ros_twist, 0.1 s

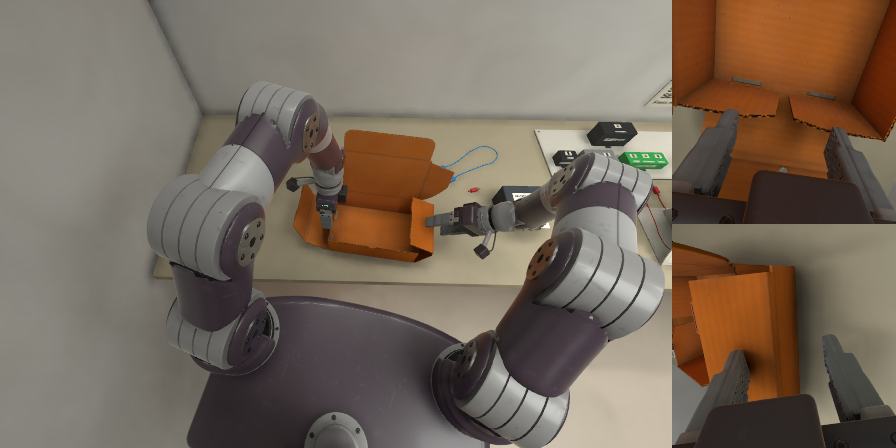R 464 -172 73, 11 69 -72, 16 -72 -67, 63. L 438 127 84, 0 0 -100, -100 -6 0, 74. Base. Camera 5 13 828, 47 11 -88, 22 -98 0

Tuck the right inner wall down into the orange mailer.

right_twist: {linear: {x: -0.020, y: 0.091, z: -0.003}, angular: {x: 0.01, y: 0.00, z: 0.03}}
right_gripper: {position: 0.062}
left_twist: {linear: {x: 0.000, y: 0.000, z: 0.000}, angular: {x: 0.00, y: 0.00, z: 0.00}}
left_gripper: {position: 0.074}
cmd_vel: {linear: {x: 0.000, y: 0.000}, angular: {z: 0.00}}
